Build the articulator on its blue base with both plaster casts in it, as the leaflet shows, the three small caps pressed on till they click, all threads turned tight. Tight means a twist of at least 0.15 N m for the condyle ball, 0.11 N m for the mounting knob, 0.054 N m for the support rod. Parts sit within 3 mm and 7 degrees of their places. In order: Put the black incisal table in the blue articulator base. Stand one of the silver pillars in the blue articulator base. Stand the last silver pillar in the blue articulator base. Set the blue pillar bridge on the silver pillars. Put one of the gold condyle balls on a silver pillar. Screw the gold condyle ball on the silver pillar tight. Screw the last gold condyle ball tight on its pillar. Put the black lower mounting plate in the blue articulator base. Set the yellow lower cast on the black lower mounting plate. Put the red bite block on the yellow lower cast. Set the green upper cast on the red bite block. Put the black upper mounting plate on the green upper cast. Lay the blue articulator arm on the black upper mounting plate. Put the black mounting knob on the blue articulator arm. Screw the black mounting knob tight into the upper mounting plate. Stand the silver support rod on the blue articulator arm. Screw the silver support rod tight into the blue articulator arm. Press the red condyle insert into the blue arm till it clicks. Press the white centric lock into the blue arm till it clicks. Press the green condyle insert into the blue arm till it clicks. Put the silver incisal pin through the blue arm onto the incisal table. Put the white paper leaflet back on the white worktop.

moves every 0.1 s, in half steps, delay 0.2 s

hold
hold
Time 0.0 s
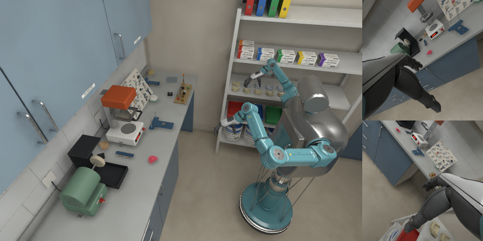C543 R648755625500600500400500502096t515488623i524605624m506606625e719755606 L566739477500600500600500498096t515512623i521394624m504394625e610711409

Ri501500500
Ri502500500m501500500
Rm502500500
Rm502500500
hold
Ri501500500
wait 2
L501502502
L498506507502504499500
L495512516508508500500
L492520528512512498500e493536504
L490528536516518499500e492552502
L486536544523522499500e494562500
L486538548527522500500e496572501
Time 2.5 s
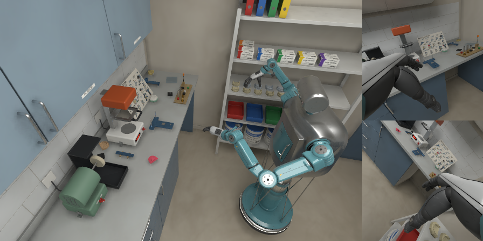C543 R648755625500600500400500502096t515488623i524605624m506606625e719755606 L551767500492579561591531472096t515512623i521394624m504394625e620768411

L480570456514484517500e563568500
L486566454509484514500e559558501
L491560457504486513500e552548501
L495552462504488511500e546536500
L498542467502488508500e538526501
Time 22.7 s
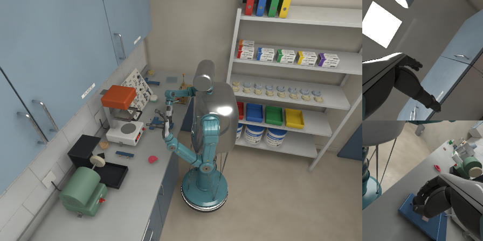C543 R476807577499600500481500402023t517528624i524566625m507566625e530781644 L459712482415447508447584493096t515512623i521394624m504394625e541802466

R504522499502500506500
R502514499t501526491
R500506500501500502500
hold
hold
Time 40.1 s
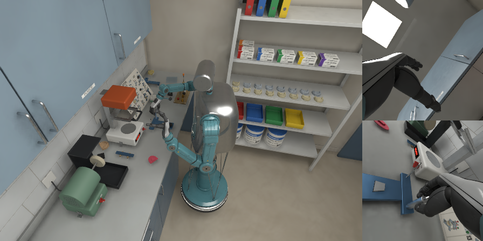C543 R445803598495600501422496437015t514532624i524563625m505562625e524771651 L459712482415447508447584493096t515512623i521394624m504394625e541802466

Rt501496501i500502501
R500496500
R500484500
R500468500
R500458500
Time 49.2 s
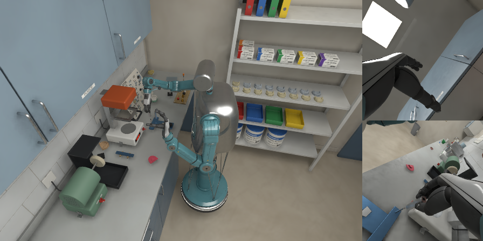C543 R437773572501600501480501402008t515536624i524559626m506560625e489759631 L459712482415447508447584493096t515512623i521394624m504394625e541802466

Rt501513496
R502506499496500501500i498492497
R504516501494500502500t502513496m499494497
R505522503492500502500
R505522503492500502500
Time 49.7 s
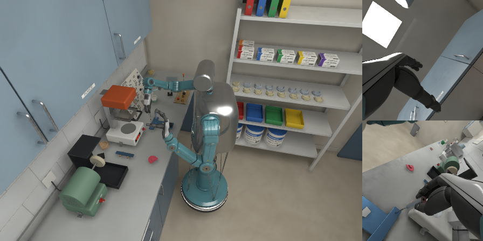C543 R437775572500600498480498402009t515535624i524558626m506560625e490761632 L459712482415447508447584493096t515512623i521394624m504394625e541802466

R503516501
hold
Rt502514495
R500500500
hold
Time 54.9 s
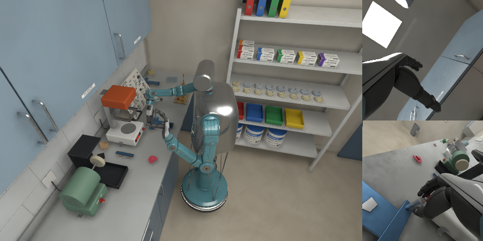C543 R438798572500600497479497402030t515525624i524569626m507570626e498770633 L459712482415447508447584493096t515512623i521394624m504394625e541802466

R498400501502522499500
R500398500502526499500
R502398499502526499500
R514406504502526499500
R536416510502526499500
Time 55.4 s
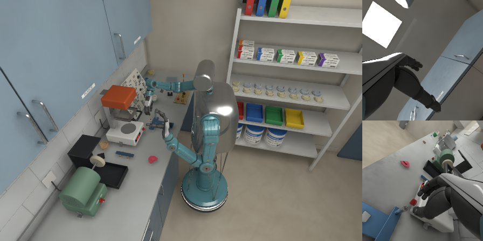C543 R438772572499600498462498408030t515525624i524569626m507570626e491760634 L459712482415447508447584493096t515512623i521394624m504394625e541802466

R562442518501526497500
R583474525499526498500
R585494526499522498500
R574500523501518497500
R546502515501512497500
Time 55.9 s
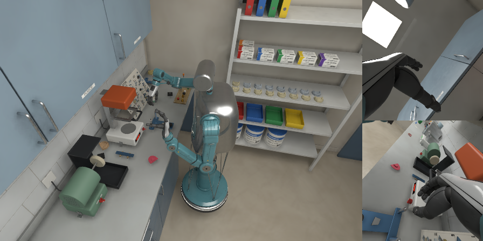C543 R453756577499600499440499420030t515525624i524569626m507570626e496756643 L459712482415447509447584493096t515512623i521394624m504394625e541802466

R518502505
hold
R500500500
hold
B500502500
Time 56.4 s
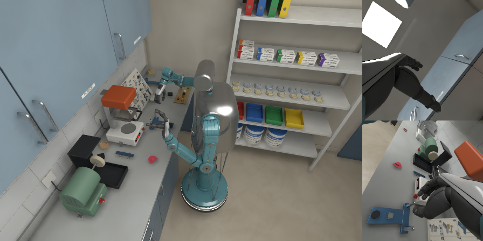C543 R461756579500600500435500424030t515525624i524569626m507570626e500756646 L459712482415447508447584493096t515512623i521394624m504394625e541802466

B501507500
B503514500
B505522499
B506529499
B507535499
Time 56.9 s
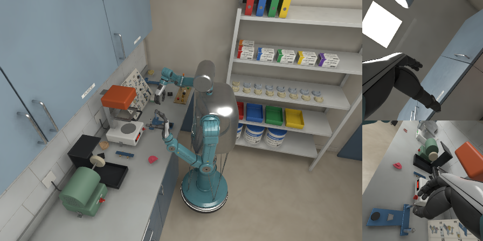C543 R460756575500600500435500424030t515525624i524569626m507570626e499755641 L458712478415447509447584493096t515512623i521394624m504394625e540802460

B508541499
B510547499
B511552499
B511556499
B512559498
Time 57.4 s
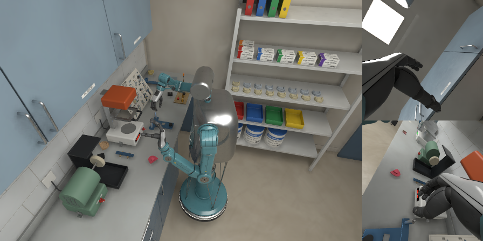C543 R455756553500600500435500424030t515525624i524569626m507570626e493756617 L452712456415447509447584493096t515512623i521394624m504394625e534802436

B513562498
B514565499
B514567499
B514567498
B514567498
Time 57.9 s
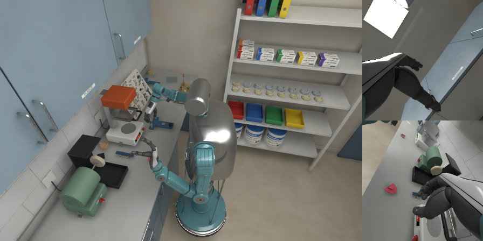C543 R447756519500600500434500425030t515525624i524569626m507570626e485756582 L444712421415447509447584493096t515512623i521394624m504394625e525802400

B514567498
B513566498
B513563499
B512560499
B512557499
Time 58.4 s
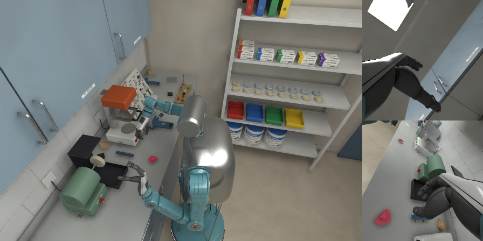C543 R438756482500600500434500425030t515525624i524569626m507570626e477755545 L434712384416447510447584494096t515512623i521394624m504394625e515802364

B511553498
B510548498
B509542499
B507536500
B506530499
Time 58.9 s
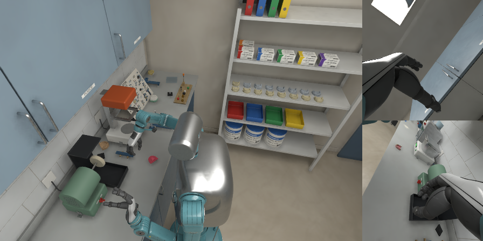C543 R431756453500600500433500426030t515525624i524569626m507570626e470755517 L426712355416447510447584494096t515512623i521394624m504394625e508802335

B505524499
B504517500
B502510500
hold
hold
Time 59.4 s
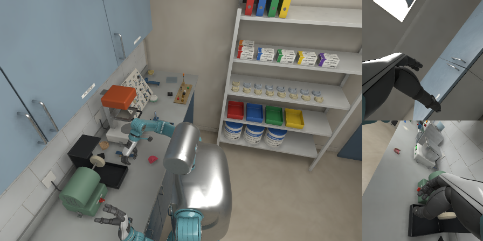C543 R427756439500600500433500426030t515525624i524569626m507570626e468755505 L423712341416447510447584494096t515512623i521394624m504394625e504802323

hold
hold
hold
hold
hold
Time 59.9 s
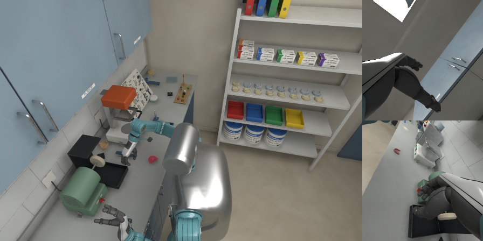C543 R427756439500600500433500426030t515525624i524569626m507570626e468755505 L423712342416447511447584494096t515512623i521394624m504394625e504802323

R493508513500514500500t501497501i500503500m500502500
R487518525497528499500
R485522532497534499500t500498500
R485520532497536499500
R485520532499536498500
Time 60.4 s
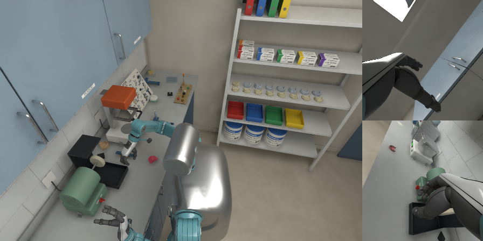C543 R426759442501600499424500435034t515522625i524572626m507571626e472756508 L423712341416447511447584494096t515512623i521394624m504394625e504802323

R486520529499534498500
R486522529498534501500
R485522532498534501500
R485520532497534499500
R484520530497534499500
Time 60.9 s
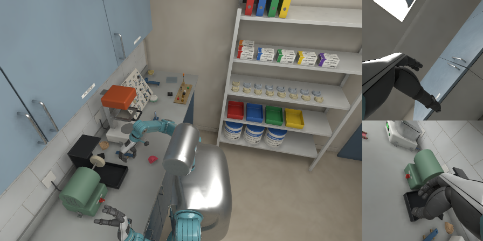C543 R421765451501600497407500464035t515522624i524572626m507572626e478758511 L423712342416447511447584494096t515512623i521394624m504394625e504802323

R486520529498534501500
R487522531498534501500
R487522531498536501500
R486522529498536501500
R484520530498534501500
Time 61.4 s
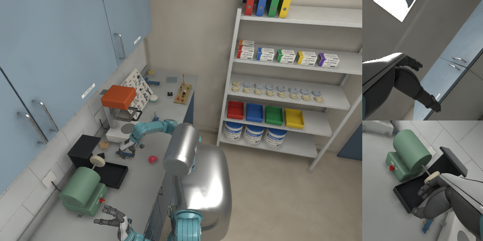C543 R417770459501600494400500495035t515522624i524572626m507572626e481760512 L423712342416447511447584494096t515512623i521394624m504394625e504802323

R484520530498534501500
R487520531498534501500
R487520531500534500500
R486520529500534500500
R486522529498534501500
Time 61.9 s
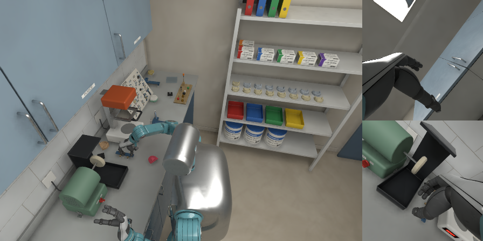C543 R413776467498600492404500528035t515522624i524572626m507572626e482762511 L423712342416447511447584494096t515512623i521394624m504394625e504802323

R486522529499534503500
R486520529499534503500
R486520529499534503500
R486522529498534501500
R486522529498534501500
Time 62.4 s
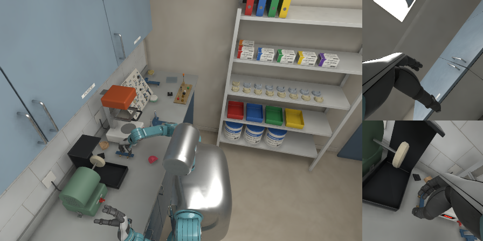C543 R409781475494599491418500557035t515522624i524572626m507572626e482765509 L423712342416447511447584494096t515512623i521394624m504394625e504802323

R487520531499534503500
R486520529501534502500
R486522529501534502500
R486520529499536503500
R486520529499536503500
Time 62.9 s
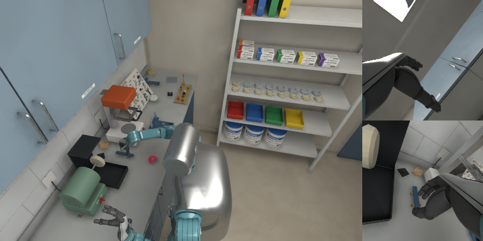C543 R405787483490599492440500580035t515522624i524572626m507572626e480768505 L423712342416447511447584494096t515512623i521394624m504394625e504802323

R486520529501534502500
R486522529501534502500
R486520529501534504500
R486520529501534504500
R485522528499534503500
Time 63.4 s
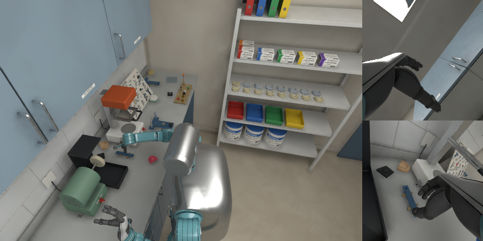C543 R400793492486599495469500595035t515522624i524572626m507572626e476771500 L423712342416447511447584494096t515512623i521394624m504394625e504802323

R485522528499534503500
R485524528501534502500
R487526525503534503500
R489530520501534504500e479500479
R490532514501532504500
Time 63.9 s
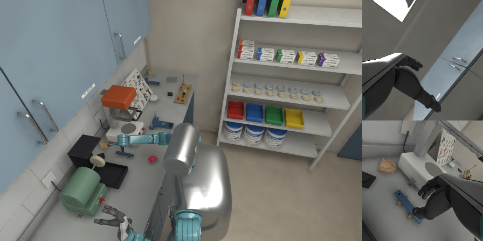C543 R396799499483599500501500600035t515522624i524572626m507572626e470773494 L423712342416447511447584494096t515512623i521394624m504394625e504802323

R492534509501526502500
R496536501501516502500
R497522499501508502500
R500508500
hold
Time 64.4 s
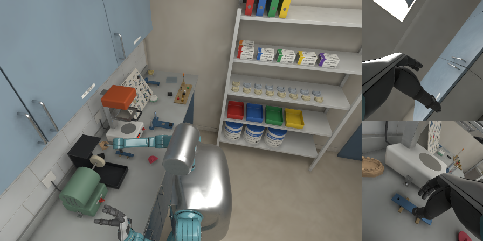C543 R394808502481598504524500597035t515522624i524572626m507572626e467774489 L423712341416447511447584494096t515512623i521394624m504394625e505802323

hold
R504520499501500497500
R507540496
R505548496
R501542497
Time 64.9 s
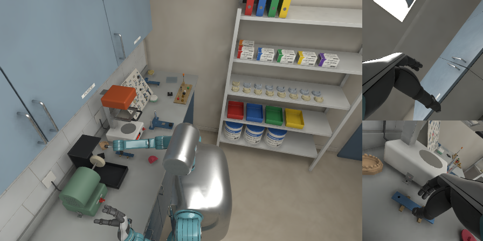C543 R395812502482598505525499597035t515522624i524572626m507572626e468775488 L423712342416447511447584494096t515512623i521394624m504394625e505802323

R500526500
hold
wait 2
Rt500506500i500493500m500493500
Rt500512500i500488500m500488500
Rt500512500i500488500m500488500
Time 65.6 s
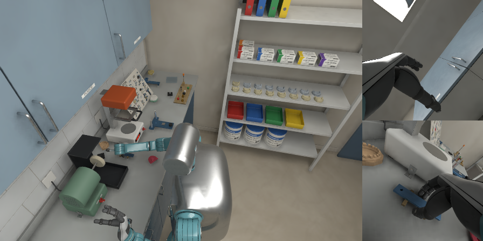C543 R395818502482598505525500597034t515522624i524572626m507571626e469777487 L423712342416447511447584494096t515512623i521394624m504394625e505802323

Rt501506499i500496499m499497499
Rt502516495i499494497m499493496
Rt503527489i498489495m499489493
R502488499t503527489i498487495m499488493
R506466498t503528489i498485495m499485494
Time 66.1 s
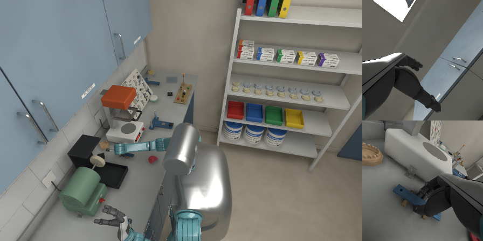C543 R395818502482598505525500597019t515530625i524564625m506564626e469777487 L423712342416447511447584494096t515512623i521394624m504394625e505802323

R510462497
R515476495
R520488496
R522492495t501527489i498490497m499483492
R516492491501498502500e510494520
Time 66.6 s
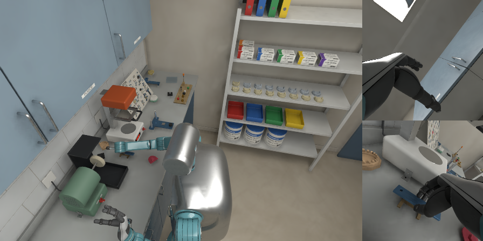C543 R397812501482598505525499597011t518534624i523555623m506565627e471777489 L423712342416447511447584494096t515512623i521394624m504394625e505802323

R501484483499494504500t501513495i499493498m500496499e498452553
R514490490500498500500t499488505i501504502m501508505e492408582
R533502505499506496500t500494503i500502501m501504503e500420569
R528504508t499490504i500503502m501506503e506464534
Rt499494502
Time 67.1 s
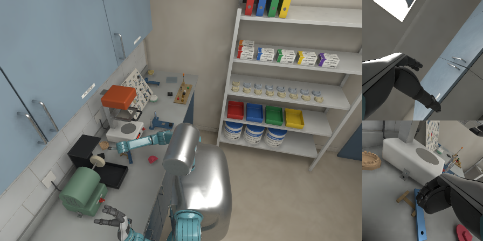C543 R402809499481598506523499597000t516543622i524556624m506555623e471764503 L423712341416447511447584494096t515512623i521394624m504394625e504802323

hold
R500500500500500500500t500497501i500501500
R502500499499490498500t500493500i500506499m500506500
R503498501501478496500t500488500i500512499m500512500
R503496501503470495500t500488500i500512500m500512500
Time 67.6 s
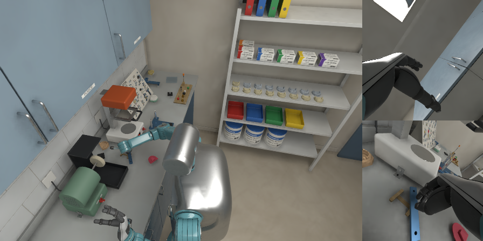C543 R404810499481598505524500597009t515535624i523559626m507559625e472763504 L423712342416447511447584494096t515512623i521394624m504394625e504802323

R503496503503468495500
R501496502501468496500
R501496502501470496500
R503498501501470496500
R503498503503468495500
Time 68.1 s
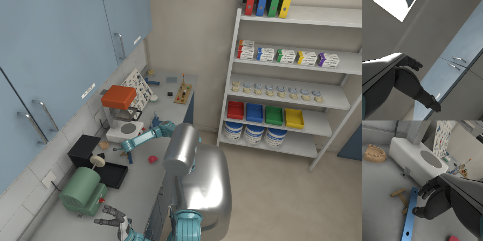C543 R405809499485599502497497600034t515522624i523572625m507572625e477760509 L423712342416447511447584494096t515512623i521394624m504394625e504802323

R503496503503468497500
R503496501503470497500
R503496501503470495500
R503496501503468497500
R503496501503468497500
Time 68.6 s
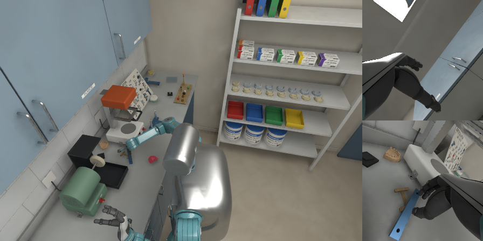C543 R406808500488599501468495595035t515522624i523572625m507572625e482756514 L423712342416447511447584494096t515512623i521394624m504394625e504802323

R503496501503470497500
R503496501503470497500e520476517
R503498503503468497500
R501496504504468499500
R501498504504470499500
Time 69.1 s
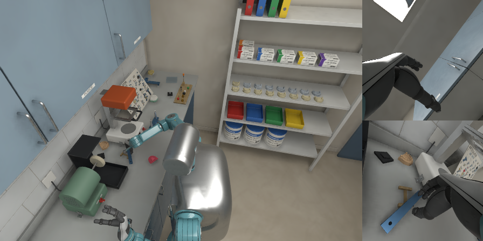C543 R406807500491600502441494581035t515522624i523572625m507572625e488751519 L423712342416447511447584494096t515512623i521394624m504394625e504802323

R499498504506470498500
R499498504506468498500
R499498504504468499500
R497500505504470499500
R497500505504470499500
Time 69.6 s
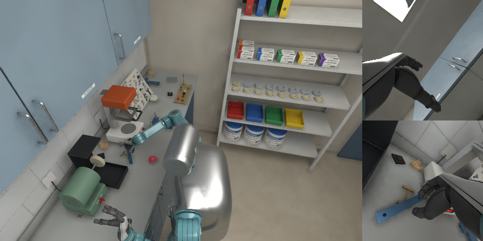C543 R406806502492600504420491559035t515522624i523572625m507572625e493746522 L423712342416447511447584494096t515512623i521394624m504394625e504802323

R497502503504468501500
R497502503504468501500
R499502503504470501500
R497500505504470501500
R497500503504468501500
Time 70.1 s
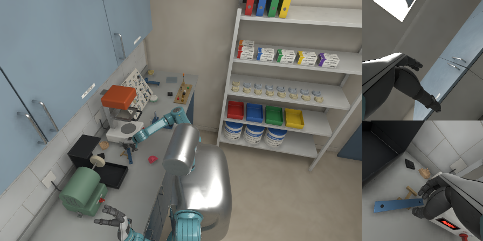C543 R406807502491599506406489533035t515522624i523572625m507572625e497743524 L423712342416447511447584494096t515512623i521394624m504394625e504802323

R497500503505468503500
R497502503505470503500
R499504503504470501500
R497502503504470501500
R497502505505468503500
